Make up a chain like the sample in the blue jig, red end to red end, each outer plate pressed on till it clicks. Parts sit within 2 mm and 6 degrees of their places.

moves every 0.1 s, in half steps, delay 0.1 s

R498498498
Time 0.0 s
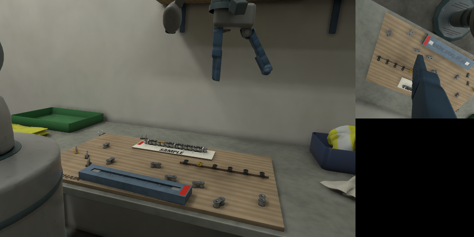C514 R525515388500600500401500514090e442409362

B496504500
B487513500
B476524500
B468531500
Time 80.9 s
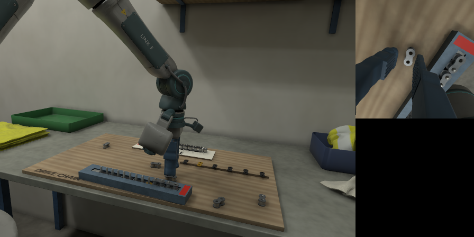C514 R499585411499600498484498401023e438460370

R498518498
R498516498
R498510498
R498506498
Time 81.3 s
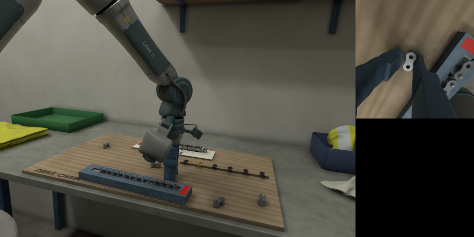C514 R499589411499600498484498401022e439461371

R498502498
hold
hold
R498500498500500500490
hold
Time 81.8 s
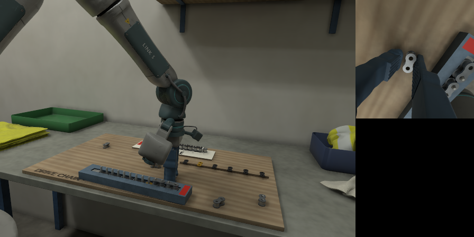C514 R499590411499600498484498401022e440462371

hold
R498500498500500500493
hold
hold
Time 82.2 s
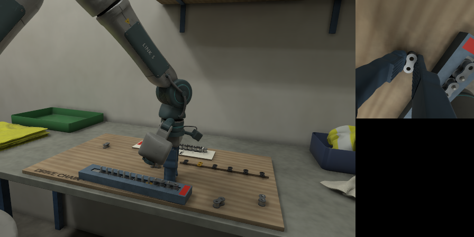C514 R499590411499600498484498401016e440462371

R498488498500500500504
R498474498
R495450495
R486434488500504500500
R469422475498510500500
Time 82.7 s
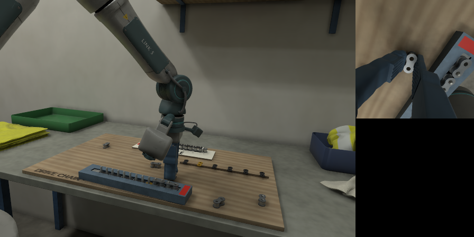C514 R498586410499600498484498401016e437460370

R450426460496516501500
R437450449495520503500
R434480446495522503500
R446510455497518503500
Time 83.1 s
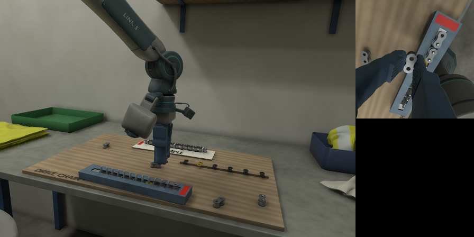C514 R490572404499600497474497403016e426452362

R462526468498512501500
R479530484
R491522493498502501500
R497512497
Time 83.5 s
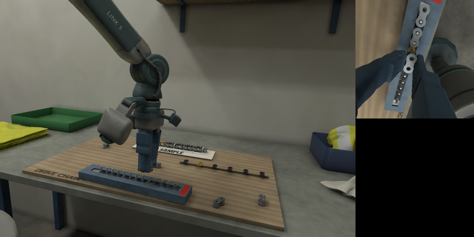C514 R482576397498600495465495406016e422450359

hold
R497498499
hold
hold
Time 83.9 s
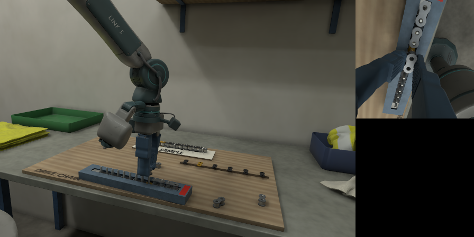C514 R482578397498600495465494406016e423451360

R499500498
R499504498
R497508499
R497510499
R497508499
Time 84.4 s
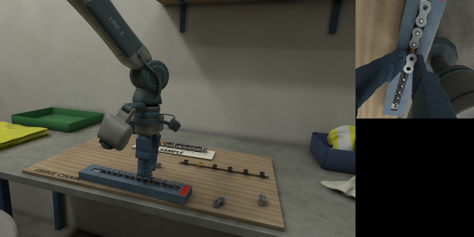C514 R482579397497600495465494406016e424451360

R499508498
R497508499
R497510499
R497508499
